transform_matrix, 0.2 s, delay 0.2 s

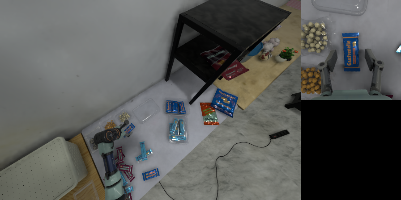R 163 239 40, 41 8 -91, 18 -98 0, 66. Base. Camera 236 49 798, 25 34 -91, 81 -59 0
matrix: 0.892 0.181 0.413 0.163 0.165 -0.983 0.076 0.239 0.420 0.000 -0.907 0.040; gripper: 0.066
base: 0.000 0.000 0.000

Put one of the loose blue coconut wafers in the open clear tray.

matrix: 0.892 0.181 0.414 0.163 0.164 -0.983 0.077 0.237 0.421 -0.001 -0.907 0.019
